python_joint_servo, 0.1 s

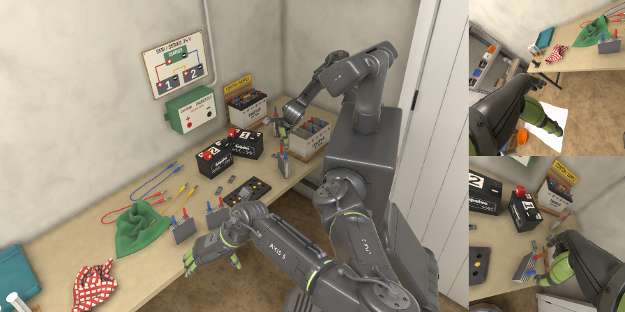R joints 104 67 -120 141 52 -99 128, 351 -317 178, -1 -1 -100, 59 -81 0, 49, tips 15 3 124, 15 90 126, 6 44 74, -10 40 66, -21 39 59. L joints 60 118 -48 142 81 -64 52, 298 400 305, -1 1 -100, -96 -29 1, 96, tips 15 12 123, 21 -106 124, 4 -106 125, -13 -107 122, -28 -104 102. Torso joints 446. Base. Camera -21 816 1040, 37 -70 -61, -91 -40 -10
right.servo_j([1.823, 1.177, -2.087, 2.454, 0.905, -1.725, 2.235])
right.gripper.move(0.049)
right.move_thumb(0.015, 0.003, 0.124)
right.move_index(0.015, 0.090, 0.126)
right.move_middle(0.006, 0.044, 0.074)
right.move_ring(-0.010, 0.040, 0.066)
right.move_little(-0.021, 0.039, 0.059)
left.servo_j([1.050, 2.060, -0.846, 2.476, 1.419, -1.114, 0.911])
left.gripper.move(0.096)
left.move_thumb(0.015, 0.012, 0.123)
left.move_index(0.021, -0.106, 0.124)
left.move_middle(0.004, -0.106, 0.125)
left.move_ring(-0.013, -0.107, 0.122)
left.move_little(-0.028, -0.104, 0.102)
torso.move(0.446)
base.move(0.000, 0.000, 0.000)

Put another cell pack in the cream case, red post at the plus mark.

right.servo_j([1.783, 1.173, -2.106, 2.452, 0.855, -1.706, 2.251])
right.gripper.move(0.041)
right.move_thumb(0.015, 0.007, 0.124)
right.move_index(0.015, 0.088, 0.126)
right.move_middle(0.006, 0.043, 0.073)
right.move_ring(-0.010, 0.040, 0.067)
right.move_little(-0.021, 0.038, 0.059)
